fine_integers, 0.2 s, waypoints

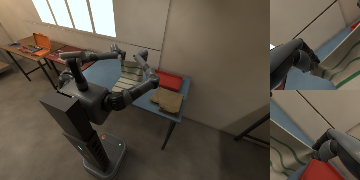R 763 -134 258, 14 3 -99, 96 22 14, 0, tips 13 37 124, 24 51 125, 6 51 126, -13 47 121. L 742 87 257, 14 -1 -99, -99 5 -14, 0, tips 12 -39 123, 23 -45 123, 6 -51 127, -13 -48 121. Base. Camera -324 -508 965, 66 28 -70, 40 -92 1
76253,-13426,25843,18974,23874,1738,0,1308,3658,12415,2382,5119,12517,560,5074,12572,-1260,4742,12085,74236,8700,25747,-20947,22066,-1654,0,1243,-3929,12309,2328,-4475,12292,560,-5133,12653,-1264,-4796,12141,0,0,0

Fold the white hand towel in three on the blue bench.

77660,-13466,24523,19349,23701,1563,0,2119,7053,10883,2194,3055,11557,560,3899,11922,-1232,4739,12085,75569,8731,24428,-20549,22550,-1511,13,2053,-6836,10963,2171,-3082,11570,560,-3876,11971,-1218,-4793,12140,2,0,7
